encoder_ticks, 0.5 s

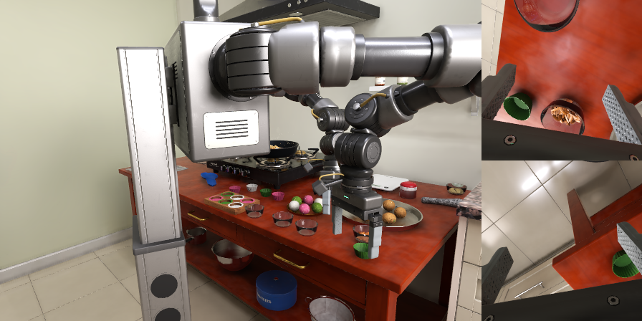R joints 91 33 -126 143 -66 -27 -165, 301 -250 116, 0 0 -100, 0 100 0, 110. L joints 88 4 -120 97 -46 4 123, 419 -12 83, -17 -23 -96, 83 49 -27, 92. Torso joints 797. Base. Camera -141 -766 451, 32 92 -21, 94 -33 -4
3087,2420,613,3681,1297,1737,166,110,3053,2089,681,3147,1524,2099,3452,92,797,0,0,2048

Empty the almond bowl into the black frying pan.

3088,2419,613,3682,1296,1738,167,110,3039,2152,662,3193,1670,2002,3226,92,796,0,0,2048
